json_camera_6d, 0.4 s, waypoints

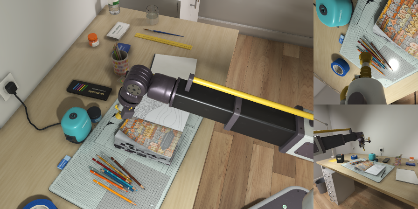R -121 37 878, -37 53 76, 89 -1 45, 40. Camera 897, -1 -63 -78
{"arm": {"position": [-0.121, 0.037, 0.878], "rotation": [-0.247, -0.850, 0.465, 0.894, -0.014, 0.448], "gripper": 0.040}}

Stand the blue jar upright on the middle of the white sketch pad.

{"arm": {"position": [-0.213, 0.002, 1.003], "rotation": [-0.452, -0.842, 0.295, 0.819, -0.261, 0.511], "gripper": 0.040}}
